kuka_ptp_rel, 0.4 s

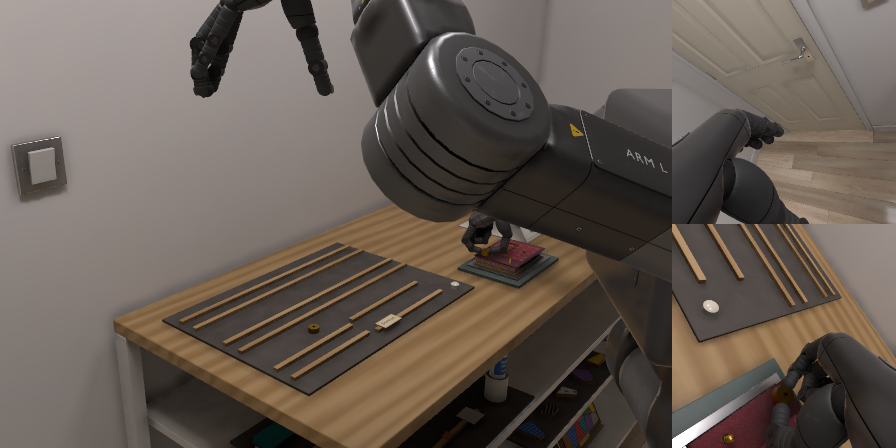R joints -44 38 64 84 84 -66 -52, 129 -678 36, 0 0 -100, 100 -8 0, 7, tips 17 31 106, 18 61 107, 6 44 71, -10 41 63, -21 39 57. L joints 112 22 -61 88 74 -112 59, 466 81 531, 0 0 -100, -100 0 0, 96, tips 15 12 123, 21 -106 124, 4 -106 125, -13 -107 122, -28 -104 102. Torso joints 360. Base. Camera 331 787 646, 8 -93 -35, -100 -9 0

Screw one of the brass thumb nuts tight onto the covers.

R: GRIP(0.0)
R: SET_thumb({thumb_x 1.1, thumb_y 0.8, thumb_z 0.5})
R: SET_index({index_x 0.4, index_y -1.2, index_z 0.3})
R: SET_middle({middle_x 0.1, middle_y 0.1, middle_z -4.5})
R: SET_ring({ring_x 0.1, ring_y 0.0, ring_z -3.0})
R: SET_little({little_x 0.6, little_y 0.5, little_z -2.7})
